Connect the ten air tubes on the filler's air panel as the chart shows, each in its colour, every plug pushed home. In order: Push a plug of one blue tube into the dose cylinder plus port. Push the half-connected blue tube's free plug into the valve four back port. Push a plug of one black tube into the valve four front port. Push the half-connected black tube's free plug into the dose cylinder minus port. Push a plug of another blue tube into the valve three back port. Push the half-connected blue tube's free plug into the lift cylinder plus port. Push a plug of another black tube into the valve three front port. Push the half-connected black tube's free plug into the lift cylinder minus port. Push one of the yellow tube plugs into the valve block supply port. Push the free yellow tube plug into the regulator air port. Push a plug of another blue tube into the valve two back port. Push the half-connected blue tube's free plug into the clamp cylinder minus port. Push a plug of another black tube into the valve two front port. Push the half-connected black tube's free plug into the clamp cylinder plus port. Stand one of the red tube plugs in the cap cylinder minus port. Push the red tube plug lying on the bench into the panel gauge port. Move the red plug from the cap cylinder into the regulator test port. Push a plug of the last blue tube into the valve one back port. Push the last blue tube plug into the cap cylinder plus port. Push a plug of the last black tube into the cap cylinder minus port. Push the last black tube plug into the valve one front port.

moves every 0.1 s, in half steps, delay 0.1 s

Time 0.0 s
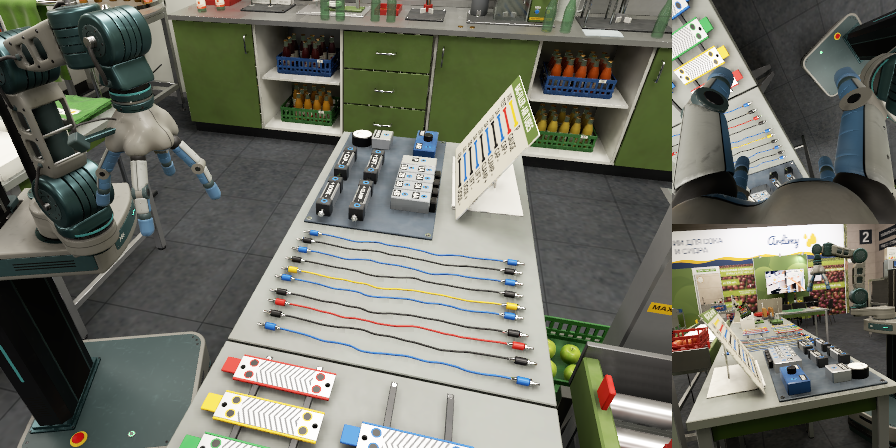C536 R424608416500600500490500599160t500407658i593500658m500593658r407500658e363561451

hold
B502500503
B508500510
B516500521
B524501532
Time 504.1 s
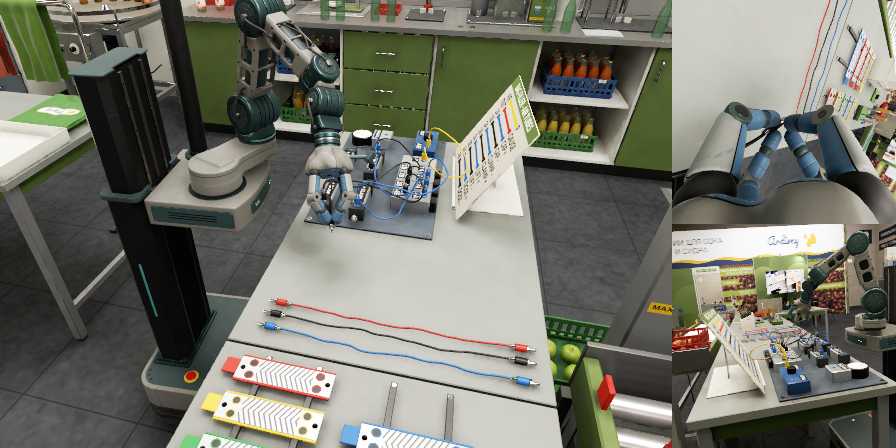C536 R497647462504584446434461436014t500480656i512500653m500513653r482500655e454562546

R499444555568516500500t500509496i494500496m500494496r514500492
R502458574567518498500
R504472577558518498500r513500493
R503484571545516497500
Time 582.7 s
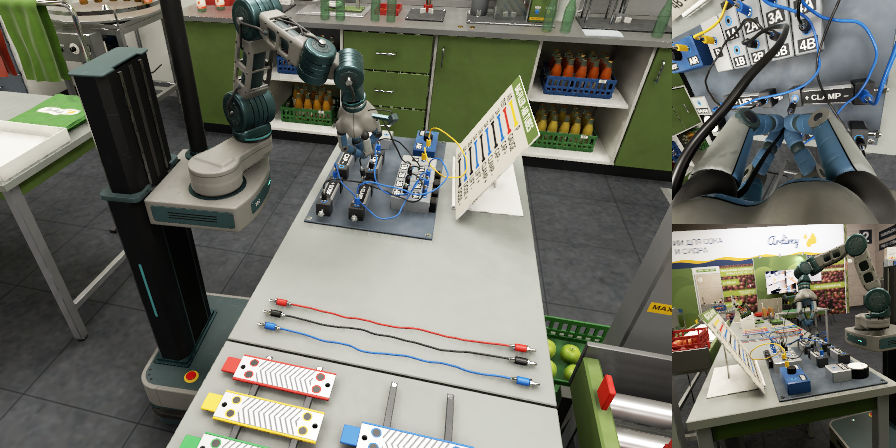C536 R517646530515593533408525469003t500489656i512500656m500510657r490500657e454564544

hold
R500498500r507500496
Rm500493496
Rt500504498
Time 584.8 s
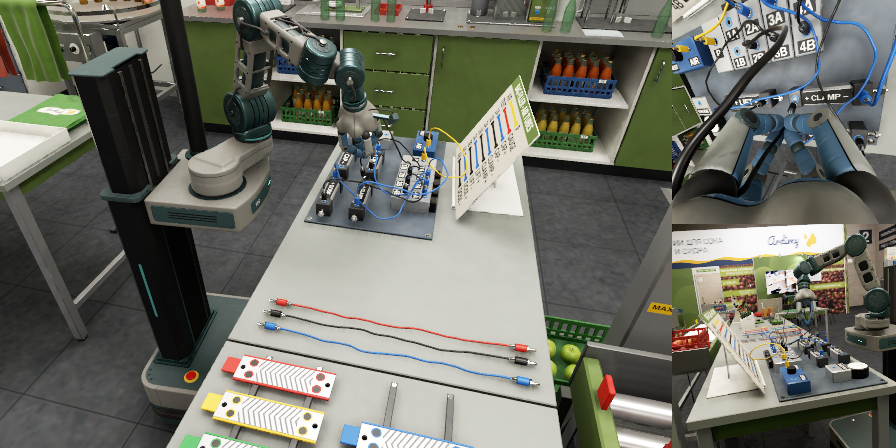C536 R518645530515593533408525469004t500488657i512500657m500511657r489500657e454564543

R504500498t500502499i497500498m500496498
R504500498i498500499m500497499r503500499
R504500498
R504500498t500501499
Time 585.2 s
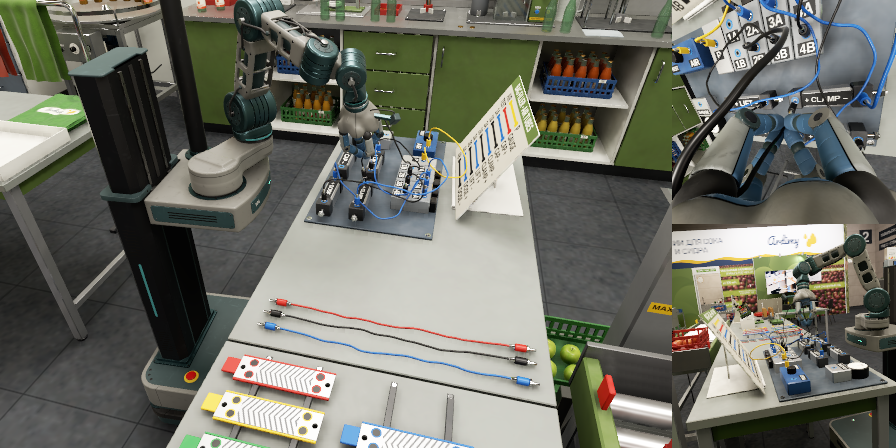C536 R518645529515593533408525469004t500488657i513500657m500511657r489500657e455565543

hold
Rm500498499r502500499
Rt500502499m500497498r503500498
Rt500503499i496500498m500495497r505500497
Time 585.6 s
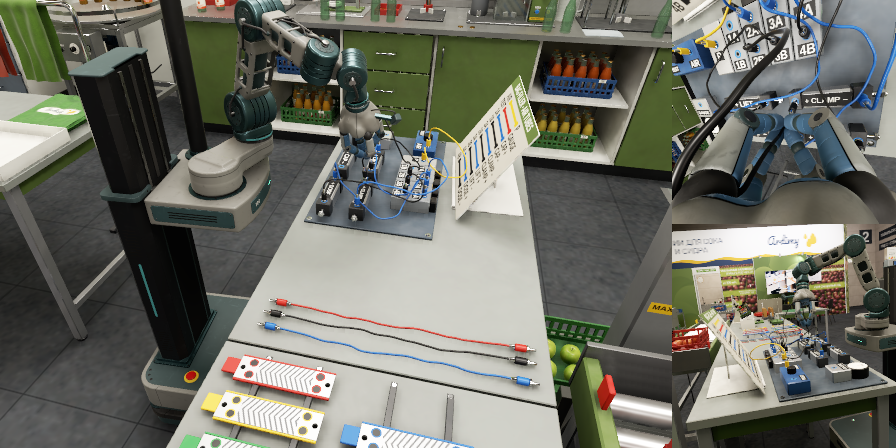C536 R519645529515593533408525469005t500487657i513500657m500511657r489500657e455565543

Rt500504499i495500498m500494497r506500497
Rt500504498i494500497m500493497r507500497
hold
Rt500503499i495500498m500495498r505500498
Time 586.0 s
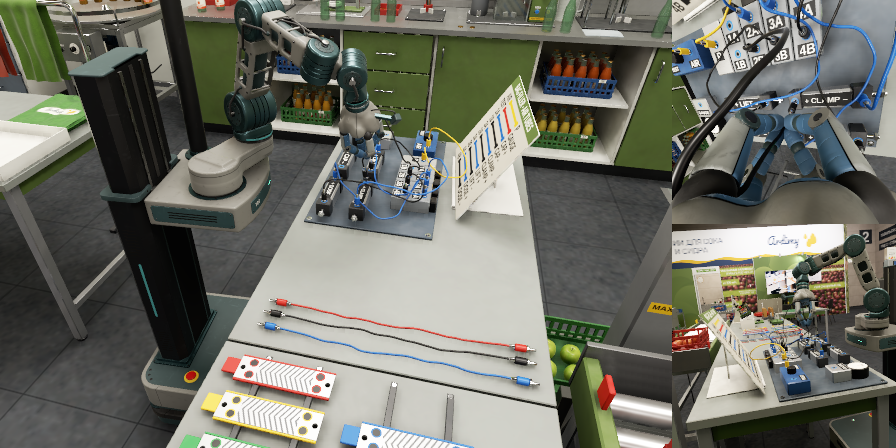C536 R519645529515593533408525469004t500488657i512500657m500511657r489500657e455565543

Rt500502499i497500498m500496498r504500498
Ri497500499
Rt500502499i498500499m500497498r503500498
Rt500501500m500498499r502500499
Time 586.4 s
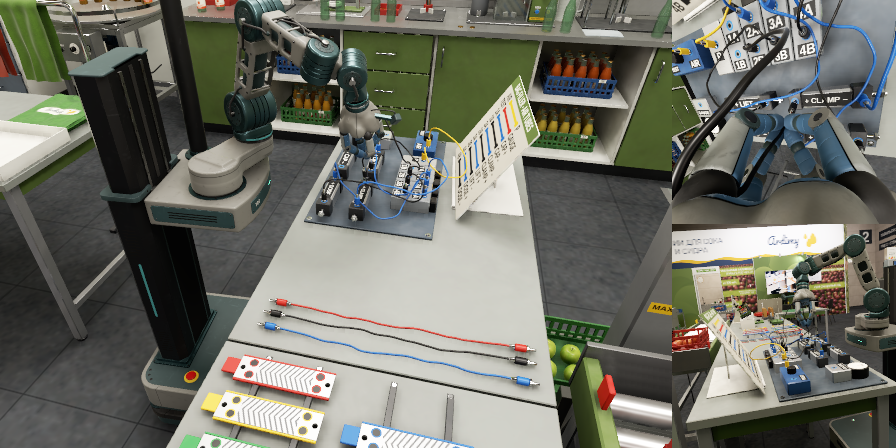C536 R519645529515593533408525469004t500488657i512500657m500511657r489500657e455565543

hold
Ri498500499
Ri499500499m500498499r502500499
hold
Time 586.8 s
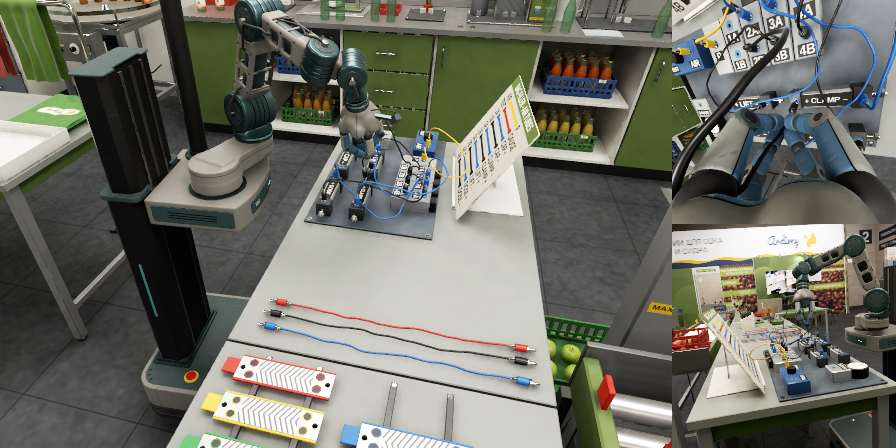C536 R519645529515593533408525469005t500488657i513500657m500512657r488500657e455565543

Ri499500500
Rt500501500m500499500r501500500
hold
hold
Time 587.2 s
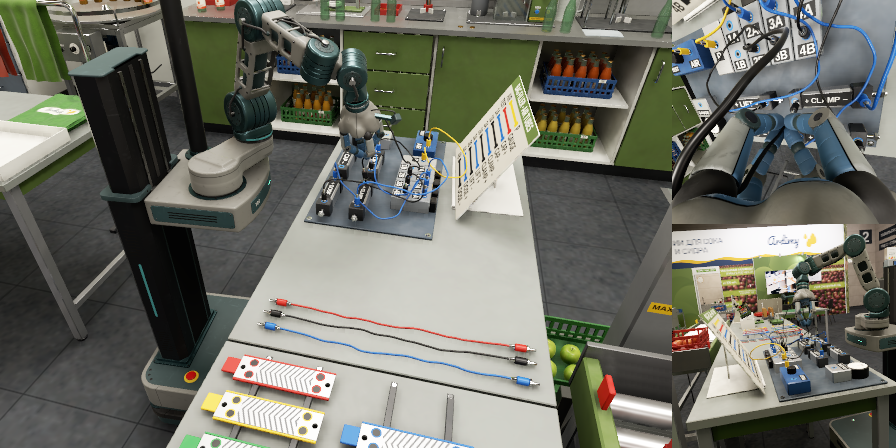C536 R519645529515593533408525469006t500487658i513500657m500512658r488500658e455565543

Rm500498499r502500499
hold
hold
hold
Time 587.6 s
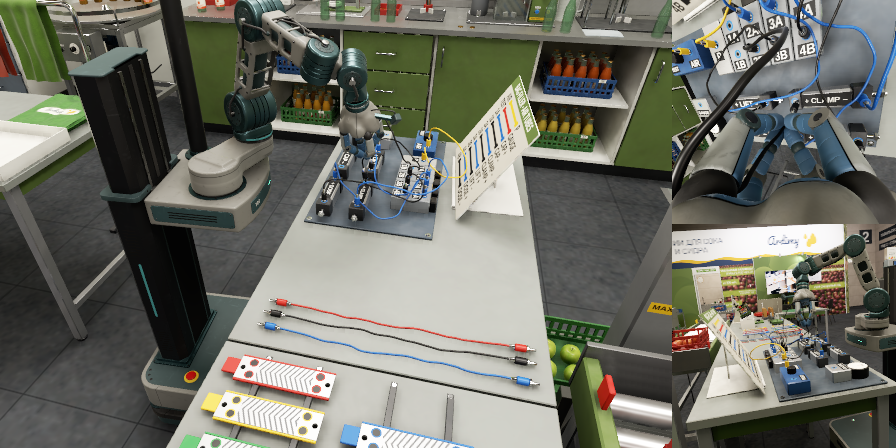C536 R519645529515593533408525469006t500487658i513500657m500512658r488500658e455565543

hold
hold
R501500502
hold
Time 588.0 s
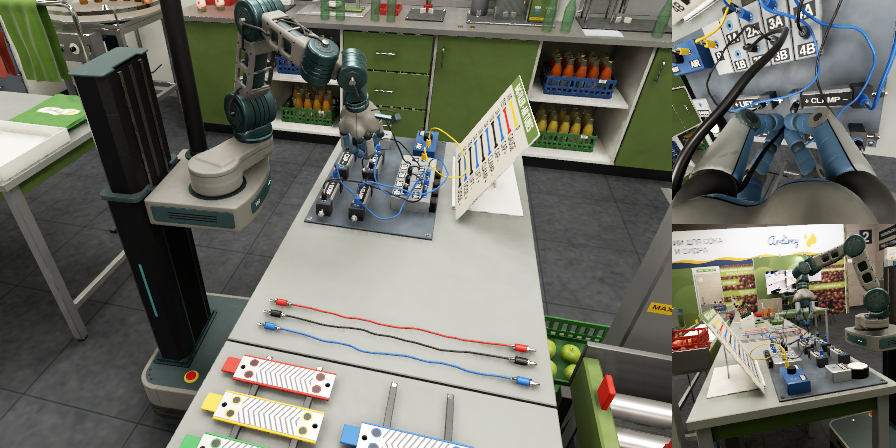C536 R519645529515593533408525469006t500487658i513500657m500512658r488500658e455565543

R501500502
R499500503
R499500503
R499500503
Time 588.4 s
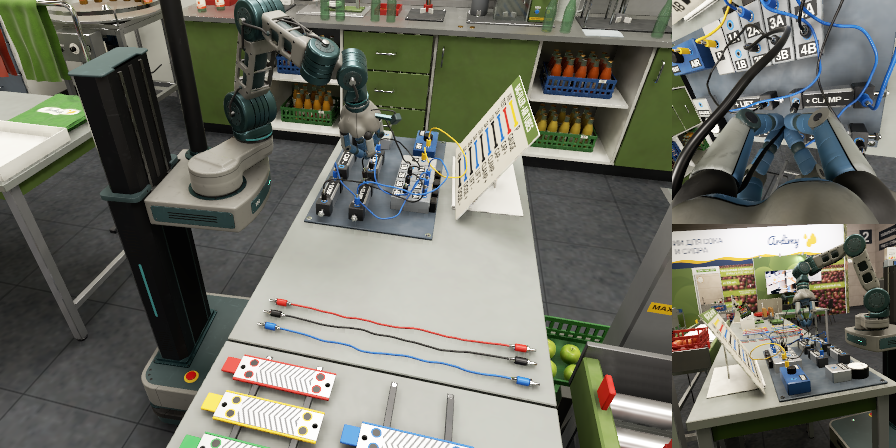C536 R519645530515593533408525469006t500487658i513500657m500512658r488500658e455565543

R501502502
R501504502
hold
R498504501
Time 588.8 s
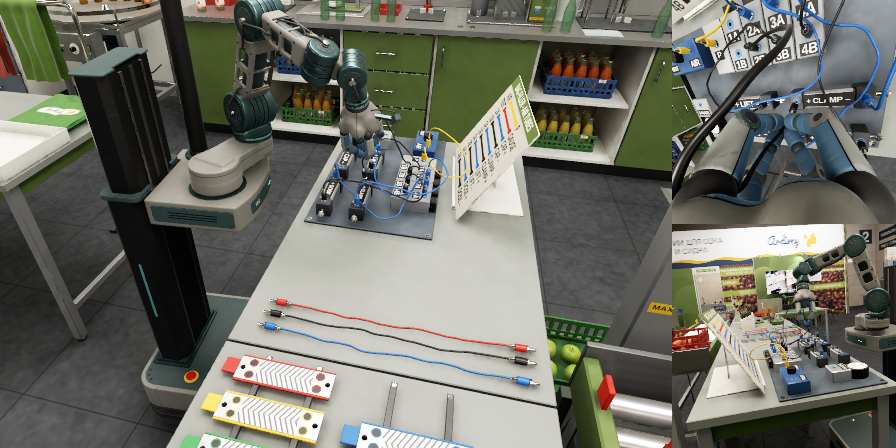C536 R519646530515593533408525469006t500487658i513500657m500512658r488500658e455565543

R498504501
R500504500
R500504500
R500504500
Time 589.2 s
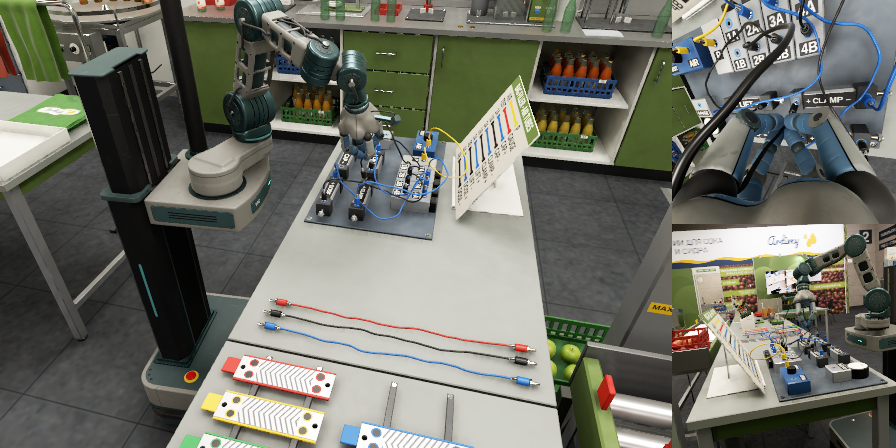C536 R519647530515593533408525469005t500487658i513500657m500512658r488500658e455565543

hold
hold
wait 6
R500502500
hold
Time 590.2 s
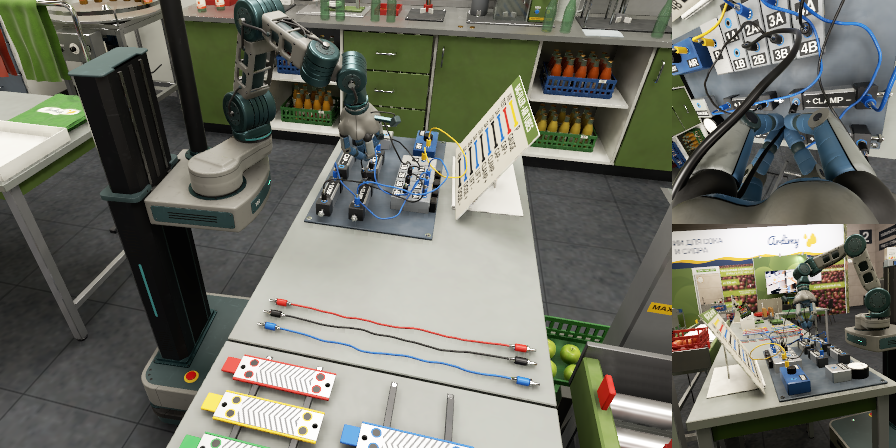C536 R519647530515593533408525469005t500488658i513500657m500512658r488500658e455565543

R502504499
R503506501
R503508501
R501508502
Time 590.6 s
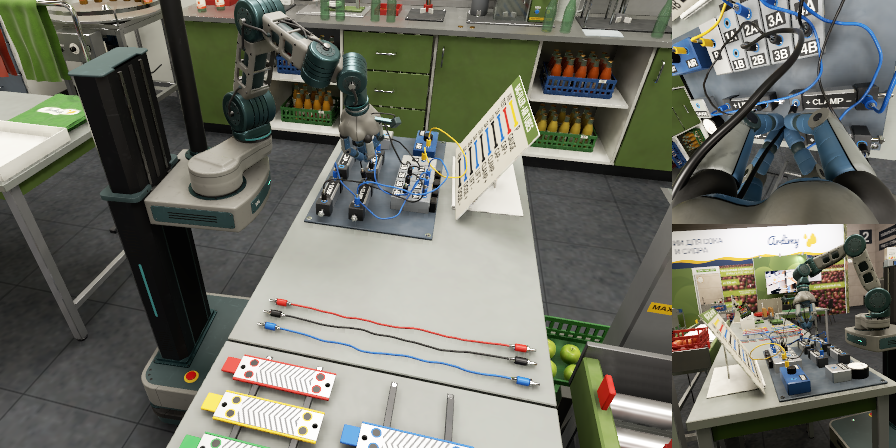C536 R519648530515593533408525469005t500488658i513500657m500512658r488500658e455565543

R501506502
R501506502
R503506501
hold
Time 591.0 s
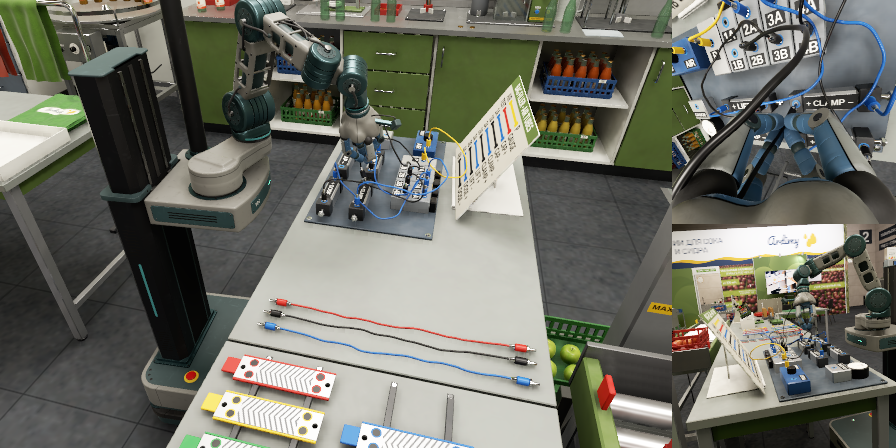C536 R519650531515593533408525469005t500488658i513500657m500512658r488500658e455565543

R500502500
hold
hold
hold
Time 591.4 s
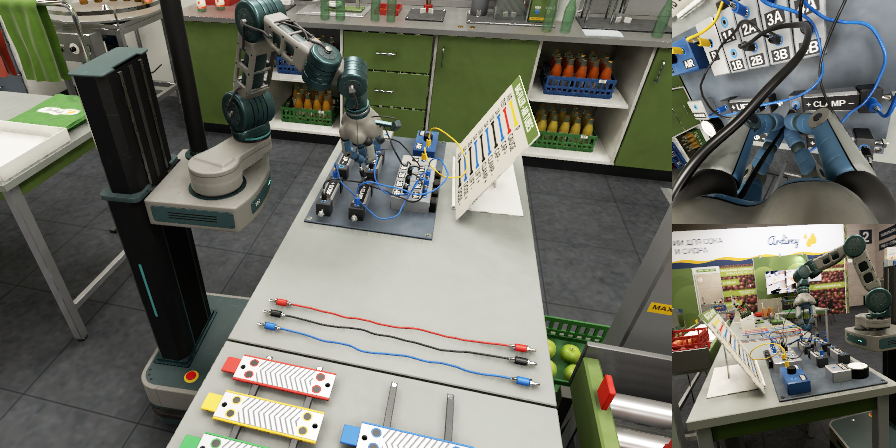C536 R519650531515593533408525469005t500488658i513500657m500512658r488500658e455565543

hold
hold
hold
hold
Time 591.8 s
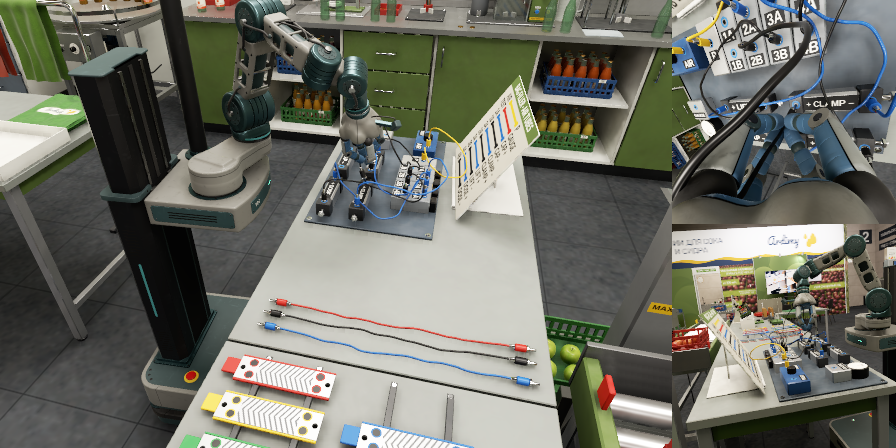C536 R519650531515593533408525469005t500488658i513500657m500512658r488500658e455565543

hold
hold
hold
hold
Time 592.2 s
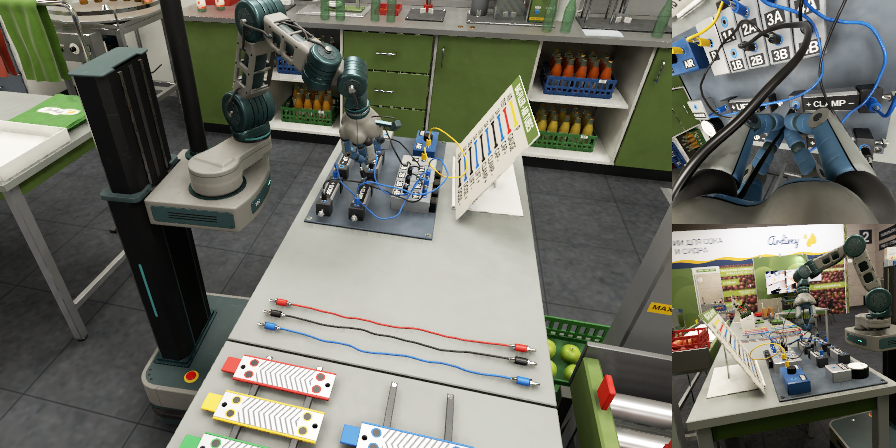C536 R519650531515593533408525469005t500488658i513500657m500512658r488500658e455565543

hold
hold
hold
hold
